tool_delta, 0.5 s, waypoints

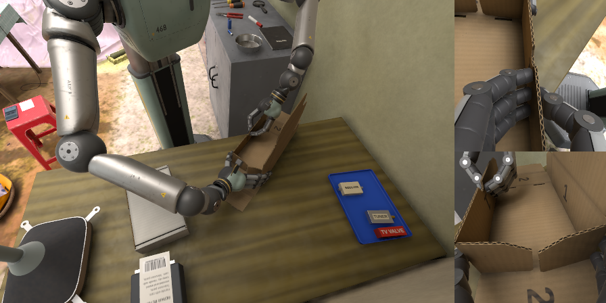R 89 634 376, 57 38 73, 79 0 -62, 126, tips 0 -75 144, 23 83 141, 0 82 141, -23 78 144. L 119 629 531, -53 72 -45, -74 -12 67, 0, tips 0 11 144, 23 -5 145, 0 -4 145, -23 -4 144. Base. Camera 674, 2 82 57, 100 -2 0

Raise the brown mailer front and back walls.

R499501500500500500500t500497499i500501499m500502499r500503498 L493503507499498500500t500479489i500510496m500512495r500507497 B500500500
